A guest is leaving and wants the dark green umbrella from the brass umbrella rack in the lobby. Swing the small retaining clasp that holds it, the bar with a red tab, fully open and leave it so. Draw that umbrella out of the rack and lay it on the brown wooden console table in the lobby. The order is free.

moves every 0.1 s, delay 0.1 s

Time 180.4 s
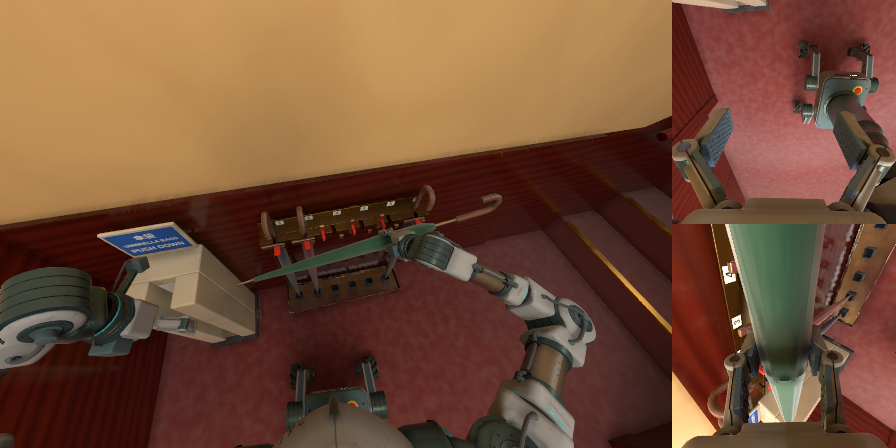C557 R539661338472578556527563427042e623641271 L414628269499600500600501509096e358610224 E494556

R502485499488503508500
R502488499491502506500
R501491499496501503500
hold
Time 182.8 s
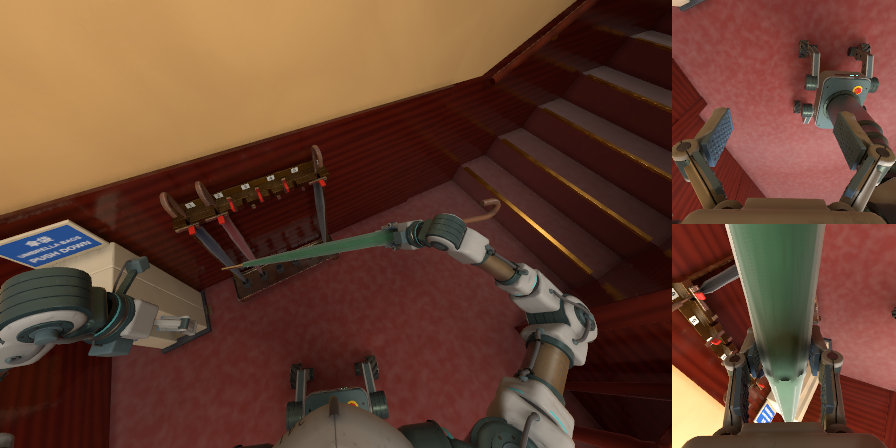C557 R540656338465583544518552416042e623638272 L414628268500600500600501509096e358610224 E494556

B440458458
B441459459
B441459459
B443459459
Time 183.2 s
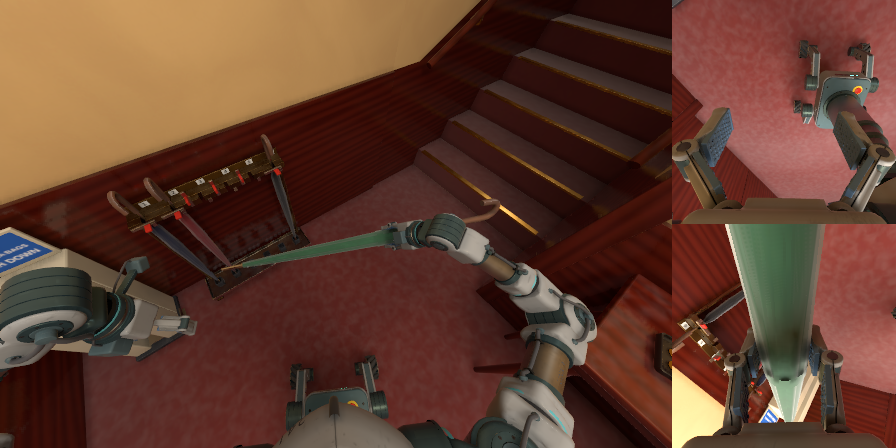C557 R539656338464582544518552417042e618638278 L414628269499600500600501509096e354610225 E494556

B444460461
B447463463
B451465465
B454467467
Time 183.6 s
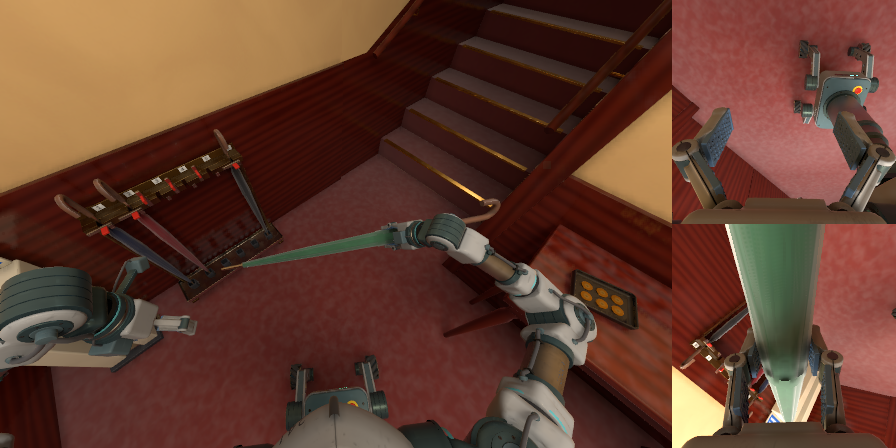C557 R539656338464582544517552417042e621638273 L414628269499600500600501509096e357610224 E494556

B458470470
B462473473
B467476477
B471479480
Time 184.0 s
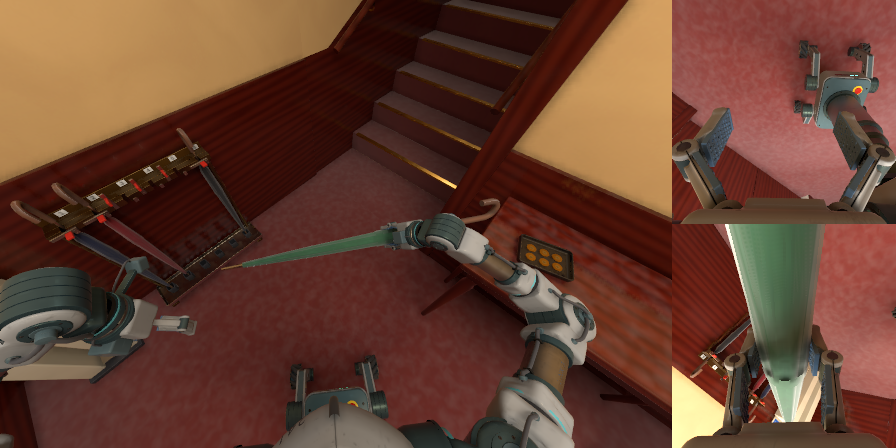C557 R539656338464582544517552417042e619638276 L414628269499600500600501509096e355610225 E494556

B476482483
B482486487
B488491491
B494495495
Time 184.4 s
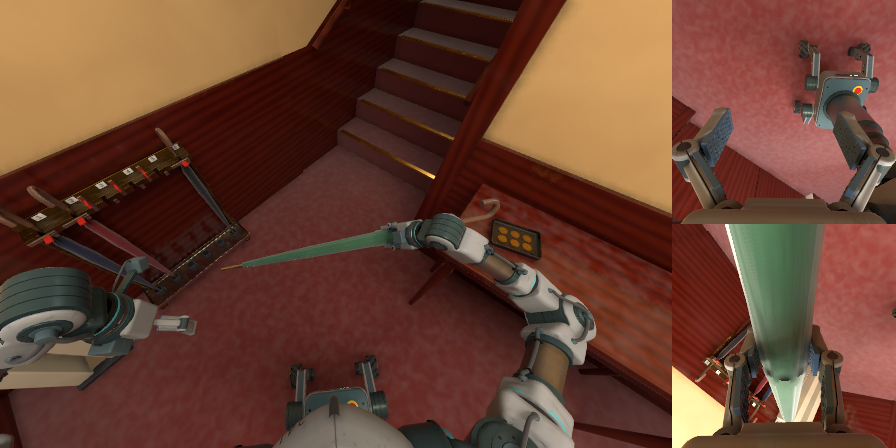C557 R539656338464582544517552417042e620638275 L413628269499600500600501509096e356610225 E494556

B498497496
B500492491
B500483481
B500472470
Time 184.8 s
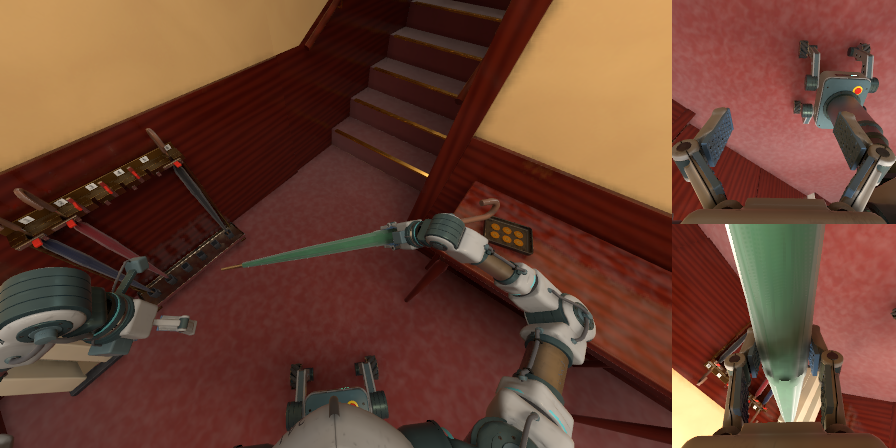C557 R541656338465583544518552417042e625638273 L415629269500600500600500509096e361610224 E494556

B499462459
B498454449
B498448441
B497443434
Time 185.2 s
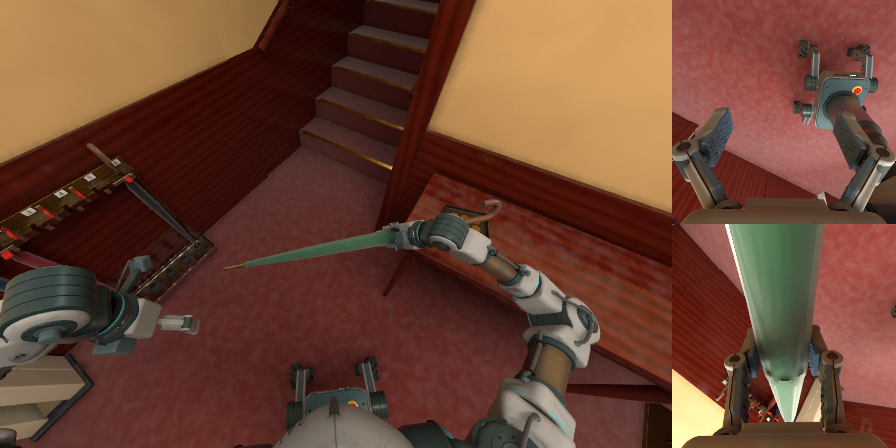C557 R542656338465583544518552416042e626638272 L417628269500600500600500509096e361609226 E494556

B496439429
B496435424
B496433422
B495431421
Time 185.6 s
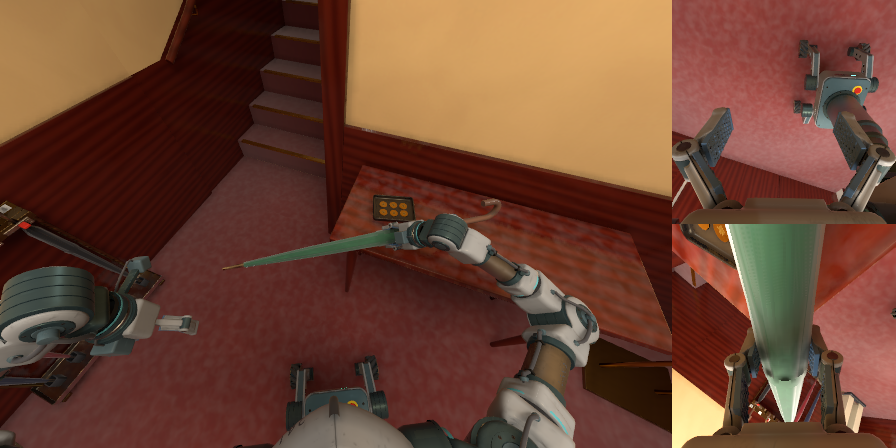C557 R541656338465582544518552417042e618638275 L416628269500600500600500509096e355609220 E494556

B495431422
B496434425
B496439429
B497444434
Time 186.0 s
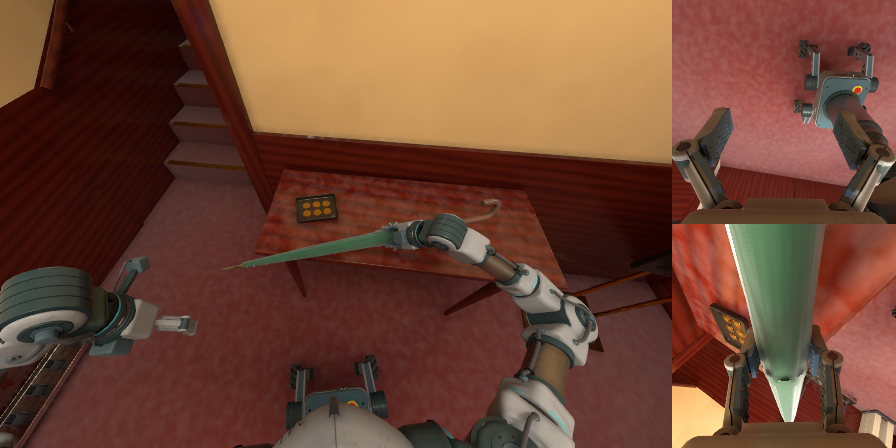C557 R540656338464582544517552417042e616638275 L414628268499600500600501509096e353610220 E494556

B497449441
B498457451
B499465461
B500475470
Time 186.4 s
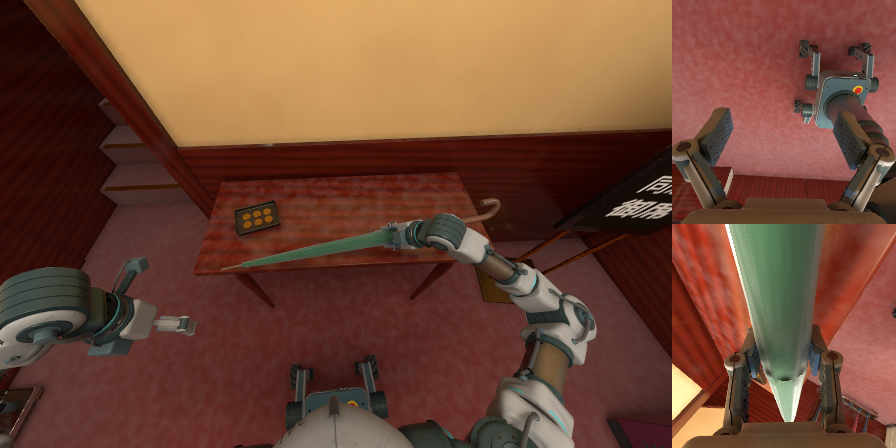C557 R538656338464582544517552417042e619638273 L413628268499600500600501509096e355610223 E494556

B500484481
hold
hold
hold
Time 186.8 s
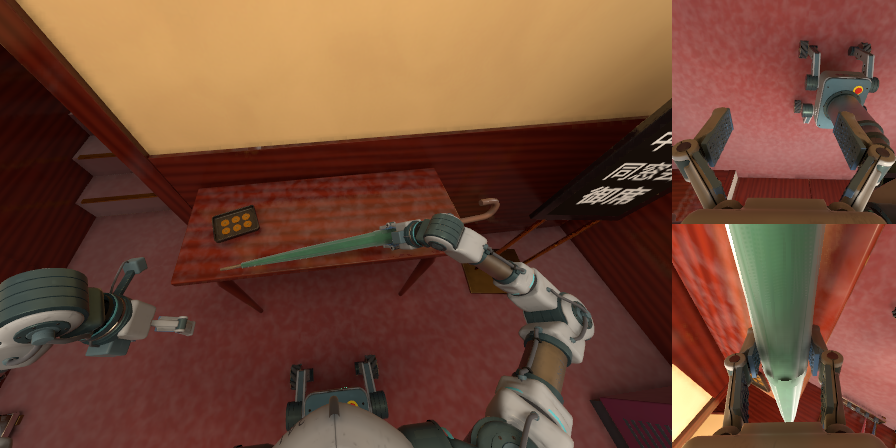C557 R537656338464582544518552417042e619638274 L412628268499600500600501509096e355610223 E494556

hold
hold
hold
R495500503496500500500 L502498499 B500500500
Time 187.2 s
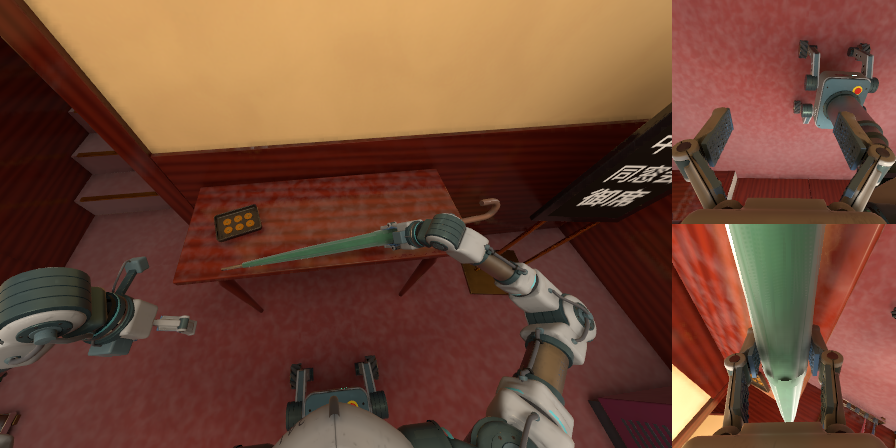C557 R540656338464582544518552417042e622638273 L414628269500600500600500509096e358610224 E494556

R486502507492500498500
R479504513488500497500
R475506516485500498500
R472506517483500498500
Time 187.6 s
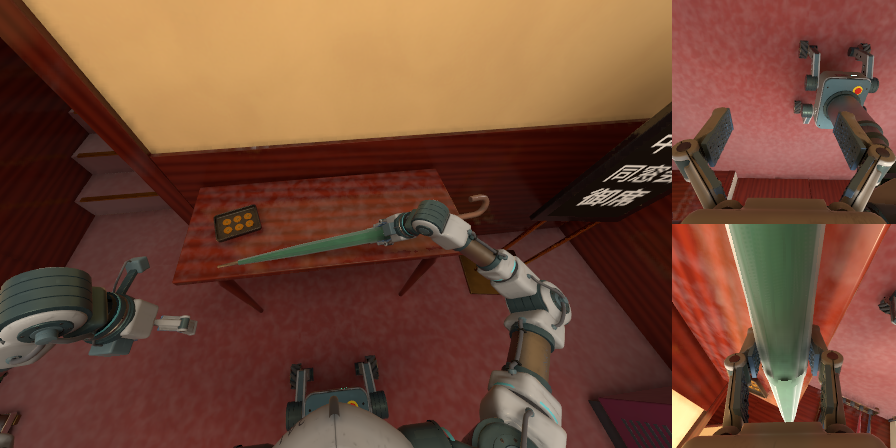C557 R533658343467589531519539410042e614639281 L414628269499600500600501509096e358610224 E494556

R472506516483501497500
R472506516484501496500
R474508516484501497500
R478515513487500498500
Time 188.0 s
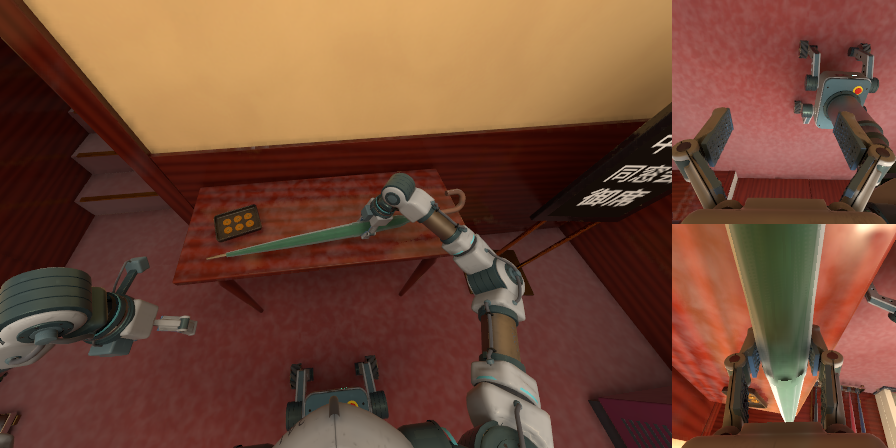C557 R521663350472596507520513403042e595637294 L414628269499600500600501509096e358610224 E494556

R484523509491500498500
R493525504496501499500
R499522501
R502517499
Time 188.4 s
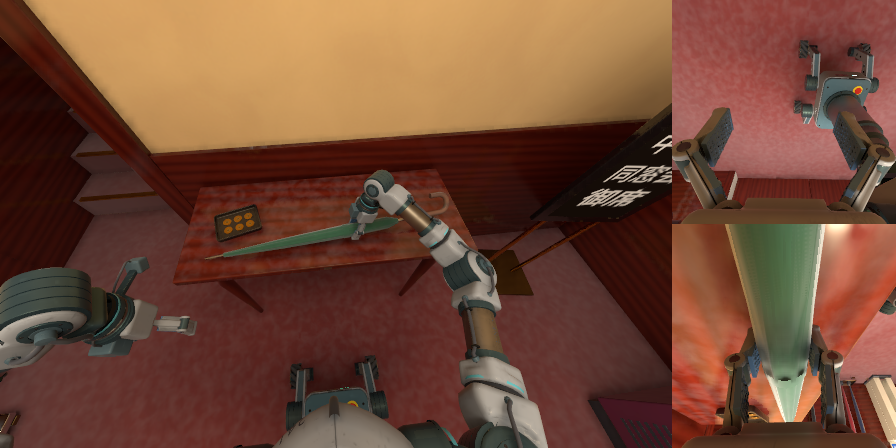C557 R515673354475597495520500402042e582638299 L414628268500600500600500509096e358610224 E494556

R502512498
R502505499
hold
hold
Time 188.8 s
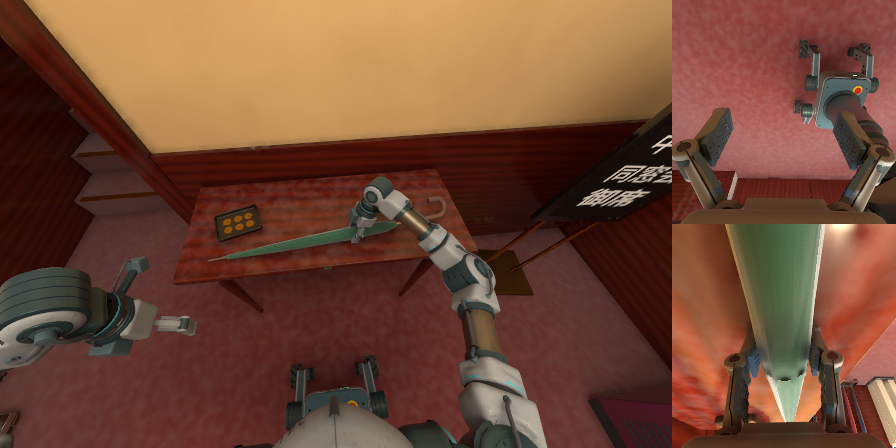C557 R515678354474597495520501402042e582642299 L414628269499600500600501509096e358610224 E494556

R501500499
R501501499499500500514
hold
R501500499500500500532
R501497499
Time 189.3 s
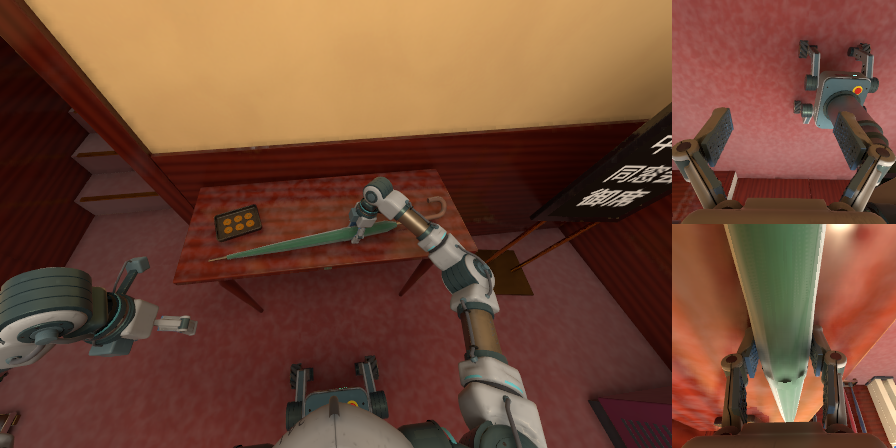C557 R515678354474597495520500402053e582642299 L414628269500600500600500509096e358610224 E494556

R501495500500500500526
R500495501
R500493502
R500483502
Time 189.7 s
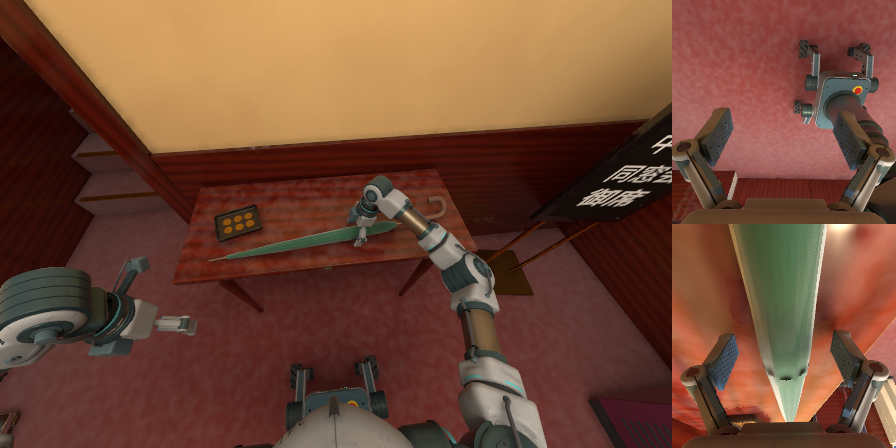C557 R515677355475597495520500402096e582641299 L414628269499600500600501509096e358610224 E494556

R500472501
R502462493e501482503
R505458482e509482501
R508461469
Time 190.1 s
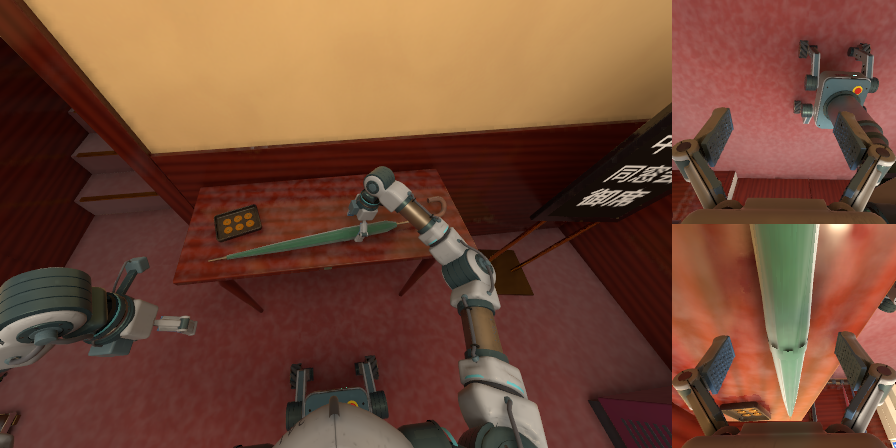C557 R516665353474597495520500402096e583634300 L414628269500600500600500509096e358610224 E494556

R510467459e525489493
R511471455e528486491 L501498499
R511473455e526482491
R509478463e521482492
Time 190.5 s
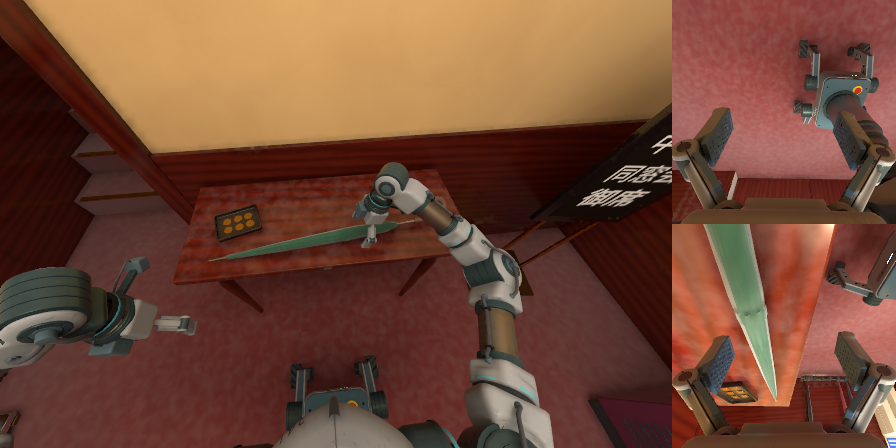C557 R519652339475597496519501402096e592630297 L414628269500600500600500509096e358610224 E494556

R506484473e513488495
R503491485
hold
hold
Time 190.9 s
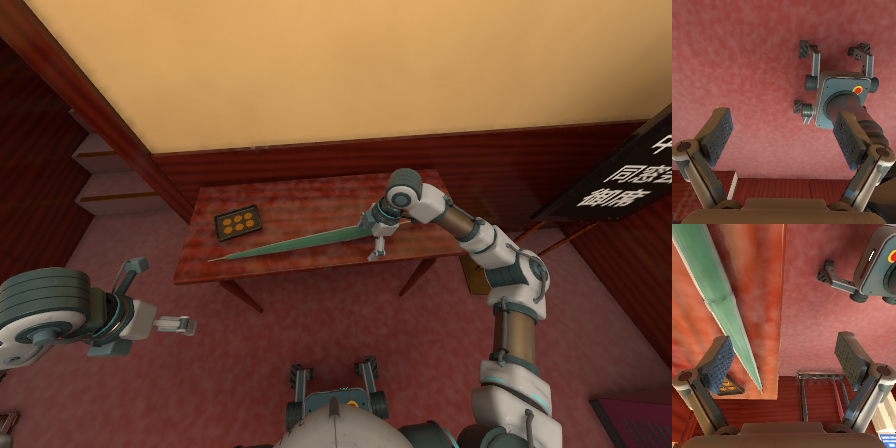C557 R521645327475597495520501402096e599624294 L414628268500600500600500509096e358610224 E494556

R501499499
hold
hold
hold
R502499499
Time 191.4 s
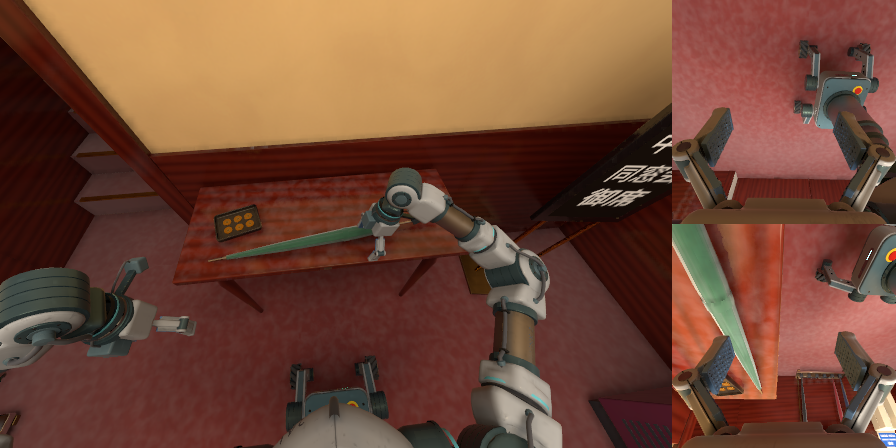C557 R521645327475597495520500402096e599625294 L414628268500600500600500509096e358610224 E494556

hold
hold
hold
hold
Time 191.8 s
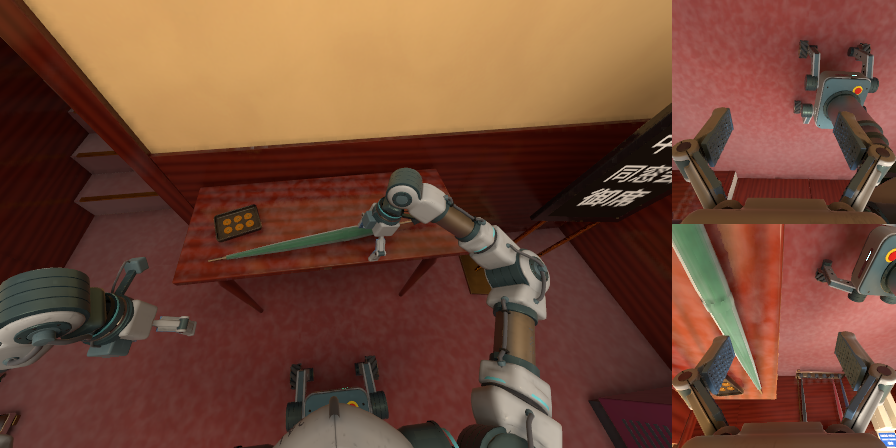C557 R521646327475597495520500402096e599625294 L414628268500600500600500509096e358610224 E494556

hold
hold
hold
hold
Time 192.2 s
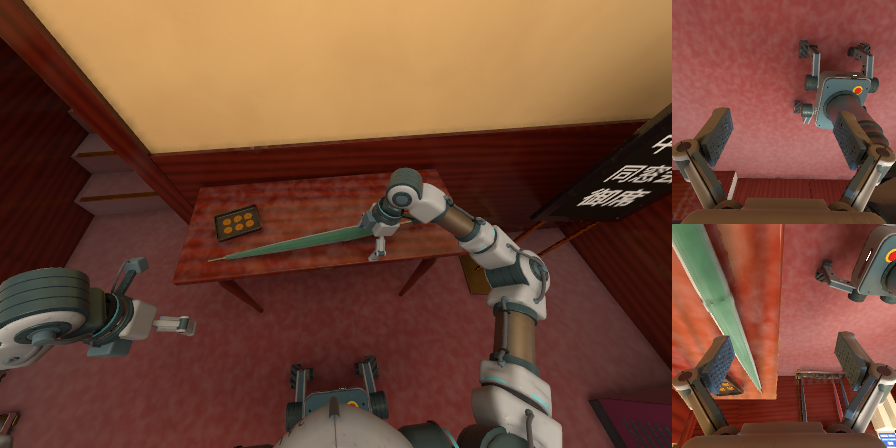C557 R521646327475597495520500402096e599625294 L414628268500600500600500509096e358610224 E494556

hold
hold
hold
hold
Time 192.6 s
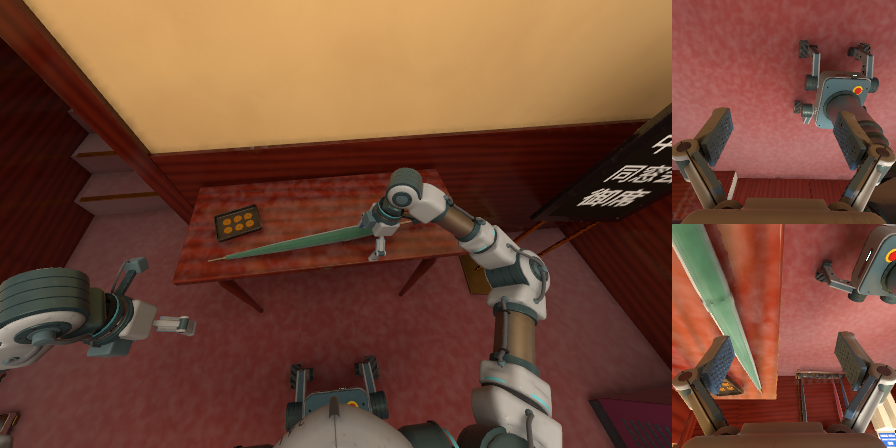C557 R521646327475597495520500402096e599625294 L414628268500600500600500509096e358610224 E494556

done
